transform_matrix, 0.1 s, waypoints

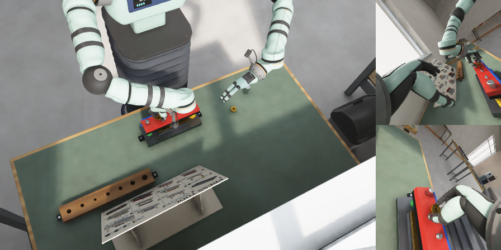R 370 -122 129, 0 -1 -100, -75 -66 0, 12, tips 13 21 104, 13 54 105, 6 36 58. L 456 126 253, 0 -53 -85, -37 79 -49, 69, tips 13 2 105, 20 -80 105, 5 -81 105. Base. Camera 924 -313 1229, -39 23 -89, 44 90 4
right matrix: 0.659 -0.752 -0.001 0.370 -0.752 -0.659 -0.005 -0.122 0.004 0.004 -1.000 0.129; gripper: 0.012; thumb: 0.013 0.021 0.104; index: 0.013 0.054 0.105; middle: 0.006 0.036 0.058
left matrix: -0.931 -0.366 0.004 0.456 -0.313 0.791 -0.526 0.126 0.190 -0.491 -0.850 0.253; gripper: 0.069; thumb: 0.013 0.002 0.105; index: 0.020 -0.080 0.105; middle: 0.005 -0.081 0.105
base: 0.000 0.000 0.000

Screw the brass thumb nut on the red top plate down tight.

right matrix: 0.123 -0.992 0.005 0.369 -0.992 -0.123 -0.006 -0.121 0.006 -0.004 -1.000 0.128; gripper: 0.000; thumb: 0.013 0.031 0.102; index: 0.015 0.044 0.102; middle: 0.006 0.036 0.055
left matrix: -0.930 -0.367 0.004 0.456 -0.315 0.793 -0.522 0.126 0.188 -0.487 -0.853 0.253; gripper: 0.070; thumb: 0.012 0.003 0.105; index: 0.020 -0.081 0.105; middle: 0.005 -0.080 0.105
